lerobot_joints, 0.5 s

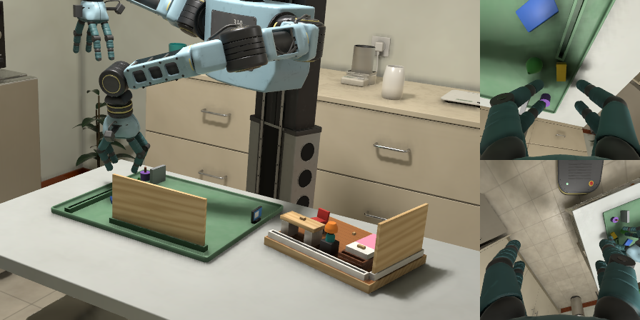R joints 119 51 -99 108 -69 98 147, 432 -198 294, 0 0 -100, 0 100 0, 112, tips 19 -66 131, 19 66 131, -19 66 131, -19 -66 131. L joints 92 23 -110 81 -73 71 4, 482 62 64, -15 -12 -98, 65 -76 -1, 46, tips 19 31 131, 19 -31 131, -19 -31 131, -19 32 131. Torso joints 706. Base. Camera 1240 1401 577, -61 -73 -31, -78 63 6
{"right_j1.pos": 118.9, "right_j2.pos": 51.2, "right_j3.pos": -98.5, "right_j4.pos": 107.7, "right_j5.pos": -68.7, "right_j6.pos": 98.0, "right_j7.pos": 146.6, "right_grip.pos": 100, "right_thumb_x.pos": 18.6, "right_thumb_y.pos": -65.9, "right_thumb_z.pos": 131.2, "right_index_x.pos": 18.6, "right_index_y.pos": 65.7, "right_index_z.pos": 131.2, "right_middle_x.pos": -18.6, "right_middle_y.pos": 65.7, "right_middle_z.pos": 131.2, "right_ring_x.pos": -18.6, "right_ring_y.pos": -65.7, "right_ring_z.pos": 131.2, "left_j1.pos": 92.3, "left_j2.pos": 22.7, "left_j3.pos": -109.9, "left_j4.pos": 81.3, "left_j5.pos": -73.1, "left_j6.pos": 71.0, "left_j7.pos": 4.2, "left_grip.pos": 41, "left_thumb_x.pos": 18.6, "left_thumb_y.pos": 31.2, "left_thumb_z.pos": 131.2, "left_index_x.pos": 18.6, "left_index_y.pos": -31.2, "left_index_z.pos": 130.6, "left_middle_x.pos": -18.6, "left_middle_y.pos": -31.4, "left_middle_z.pos": 130.7, "left_ring_x.pos": -18.6, "left_ring_y.pos": 31.7, "left_ring_z.pos": 130.6, "t1.pos": 705.6, "forward.pos": 0.0, "left.pos": 0.0, "turn_left.pos": 0.0}

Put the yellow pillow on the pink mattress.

{"right_j1.pos": 118.8, "right_j2.pos": 51.2, "right_j3.pos": -98.5, "right_j4.pos": 107.7, "right_j5.pos": -68.7, "right_j6.pos": 98.0, "right_j7.pos": 146.6, "right_grip.pos": 100, "right_thumb_x.pos": 18.6, "right_thumb_y.pos": -65.8, "right_thumb_z.pos": 131.2, "right_index_x.pos": 18.6, "right_index_y.pos": 65.7, "right_index_z.pos": 131.2, "right_middle_x.pos": -18.6, "right_middle_y.pos": 65.7, "right_middle_z.pos": 131.2, "right_ring_x.pos": -18.6, "right_ring_y.pos": -65.7, "right_ring_z.pos": 131.2, "left_j1.pos": 91.2, "left_j2.pos": 22.5, "left_j3.pos": -110.3, "left_j4.pos": 80.9, "left_j5.pos": -74.1, "left_j6.pos": 69.3, "left_j7.pos": 3.9, "left_grip.pos": 42, "left_thumb_x.pos": 18.6, "left_thumb_y.pos": 31.2, "left_thumb_z.pos": 131.3, "left_index_x.pos": 18.6, "left_index_y.pos": -31.2, "left_index_z.pos": 130.6, "left_middle_x.pos": -18.6, "left_middle_y.pos": -31.7, "left_middle_z.pos": 130.8, "left_ring_x.pos": -18.6, "left_ring_y.pos": 32.0, "left_ring_z.pos": 130.7, "t1.pos": 705.6, "forward.pos": 0.0, "left.pos": 0.0, "turn_left.pos": 0.0}
